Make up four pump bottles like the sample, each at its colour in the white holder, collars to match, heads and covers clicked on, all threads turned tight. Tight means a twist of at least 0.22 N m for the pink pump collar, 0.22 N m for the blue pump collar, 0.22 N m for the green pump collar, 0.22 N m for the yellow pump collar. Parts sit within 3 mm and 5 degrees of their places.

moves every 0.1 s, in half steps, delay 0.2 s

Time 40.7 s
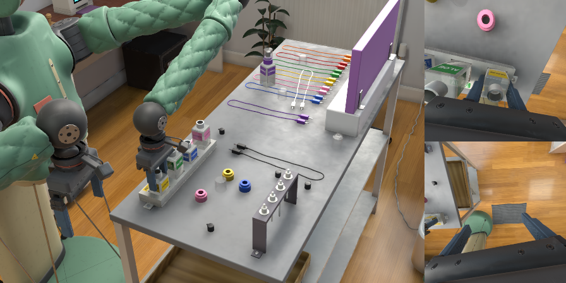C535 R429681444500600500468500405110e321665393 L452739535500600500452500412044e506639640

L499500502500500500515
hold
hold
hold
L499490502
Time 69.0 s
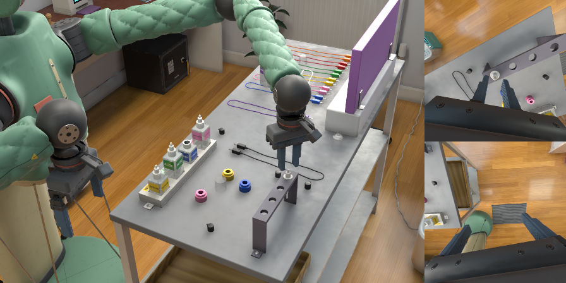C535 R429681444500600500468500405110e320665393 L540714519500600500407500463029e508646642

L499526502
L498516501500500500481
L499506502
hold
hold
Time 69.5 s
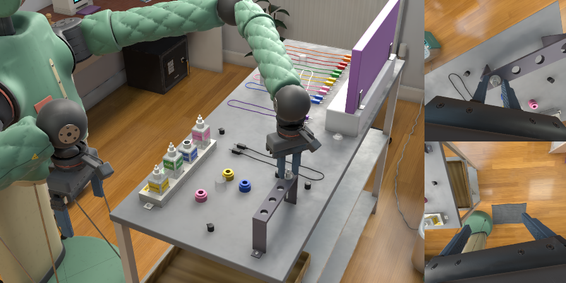C535 R429681444500600500468500405110e320665393 L540721519500600500407500463029e508650641

L499494502499500498496
L499484502499500498496
L499470502500500500504e498492486
L499450502e496482487
L498432501e494476487
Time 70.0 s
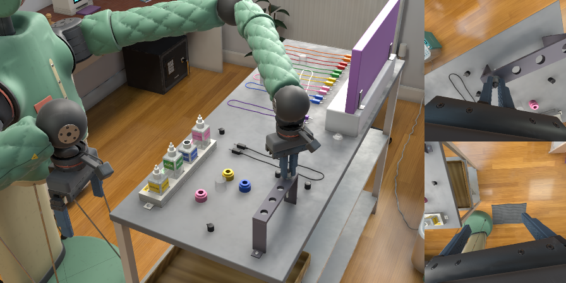C535 R429681444500600500468500405110e320665393 L541720519501600500407501463013e508649642

L497422503e494476487
L491422507e493474491
L468440526e494476514
L440460546e493480541
L420482562e494490560
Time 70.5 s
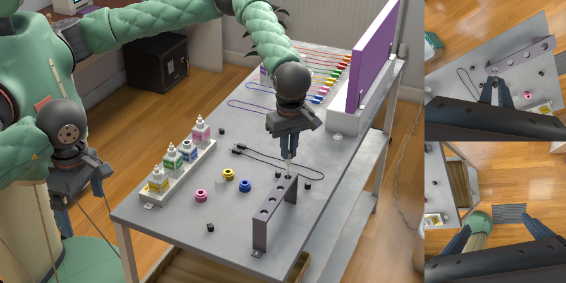C535 R429681444500600500468500405110e320665393 L540703520500600500407501463013e506641642

L407492569e493494566
L405502570e493500564
L403506570e490500563
L405508570e489502559
L407508569e489504557
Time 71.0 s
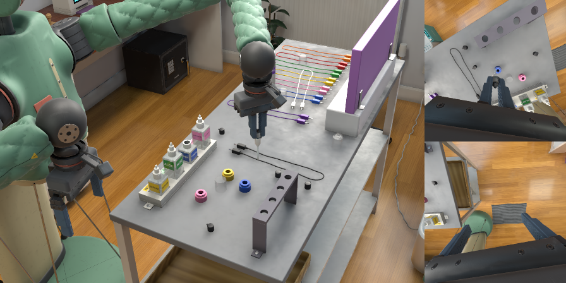C535 R429681444500600500468500405110e320665393 L519699535501600500407501463013e504636661

L405508570e487504558
L405508570e486504556
L403510570e486506554
L405512570e485504552
L417512560e488506539
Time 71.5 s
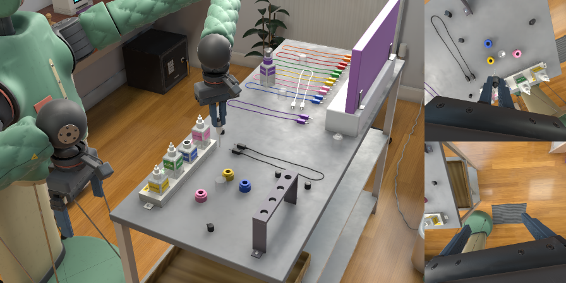C535 R429681444500600500468500405110e320665393 L493701554501600500407501463013e499635680

L428510553e489506536
L450506537
L469502523
L485500513
hold
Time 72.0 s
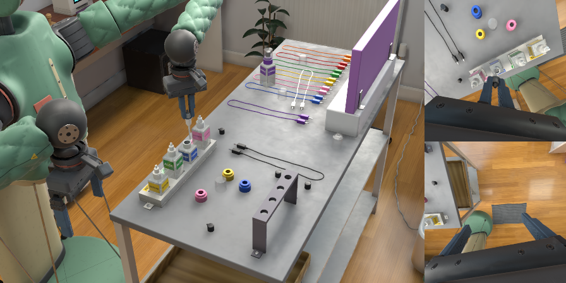C535 R429681444500600500468500405110e320665393 L473704569501600500407501463013e495635692

hold
hold
L499510502
L499524502
L499544502
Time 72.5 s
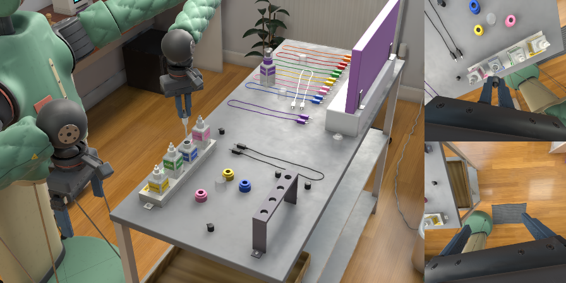C535 R429681444500600500468500405110e320665393 L471705570500600501407500463013e494635693

L499560502e516534489
L499558502e514530490
L499546502e512526490
L499538502e510522493
L499532502
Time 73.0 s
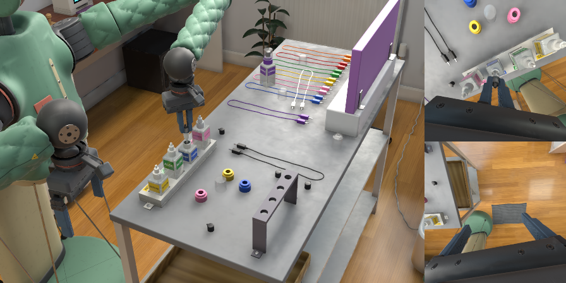C535 R429681444500600500468500405110e320665393 L471719570500600501407500463013e497641691

L499526502
L499520502
L499510502
hold
hold
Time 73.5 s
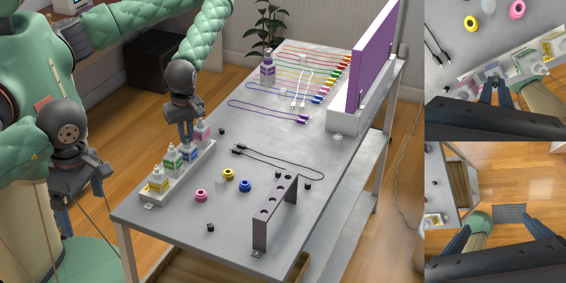C535 R429681444500600500468500405110e320665393 L471727570500600501407500463013e499646690

L499498502498500501516
hold
L499498502500500500500
hold
L501492502
L499482502
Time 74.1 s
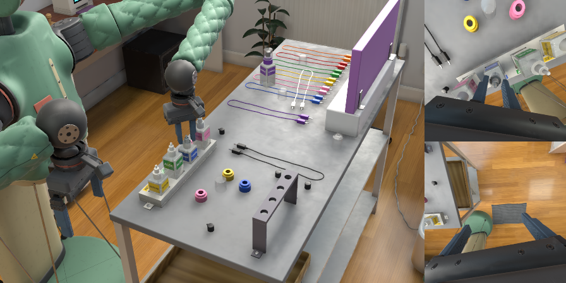C535 R429681444500600500468500405110e320665393 L471727570500600500407500463029e499646690

L501464502500500500523
L502446499
L520452490500504500500e498478492
L553478473500510500500e508494477
L574510461500512500500e518516462
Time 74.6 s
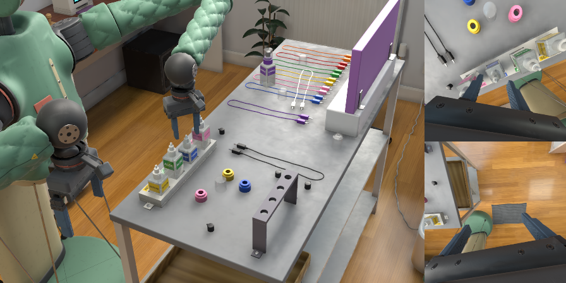C535 R429681444500600500468500405110e320665393 L471720570500600500407500463052e498643691

L578542460500512500500e524532458
L573560463499512498500e524540460
L564568470499512498500e523544456
L555570472499510498500e522544459
L544564478498508499500e517538464
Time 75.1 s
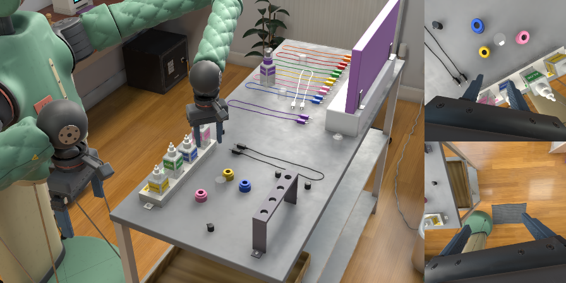C535 R429681444500600500468500405110e321665393 L490725560500600501404500473052e501647683

L529552486498506499500e513534472
L519532493
L508516498500502500500
hold
hold
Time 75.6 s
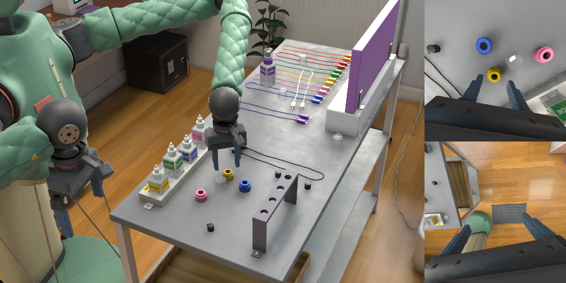C535 R429681444500600500468500405110e320665393 L501741554500600500402500480052e505655677

hold
L501504502
L501512502
L499522502
L499528502
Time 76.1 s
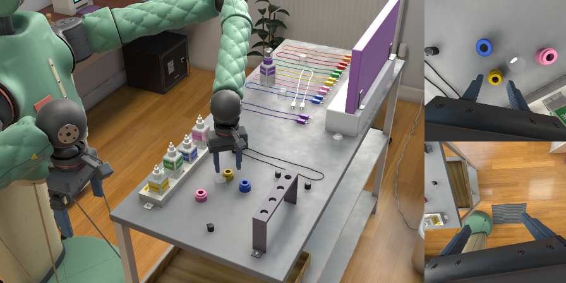C535 R429681444500600500468500405110e320665393 L501743554500600500402500480052e505656676

L499524502
L499516502499500498473
L499506502
hold
hold
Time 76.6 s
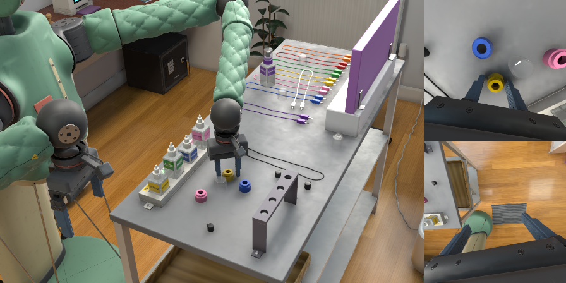C535 R429681444500600500468500405110e320665393 L501749554500600500402501480036e506660676

L499496502
L499486502
L496472501500498500500
L489448499500490500500e498476494
L480428495500478500500e497464490
L461416486500458500500e498456484
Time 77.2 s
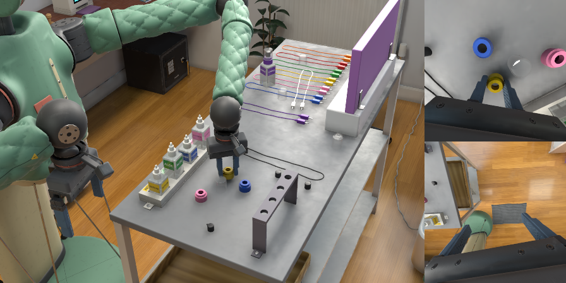C535 R429681444500600500468500405110e320665393 L501746554501600500402501480034e505659676

L445414480500440500500e498452471
L440420477500432500500e498452471
L438426478499430502500e497456466
L436434478499428502500e496454464
L438444480500428500500e495454460
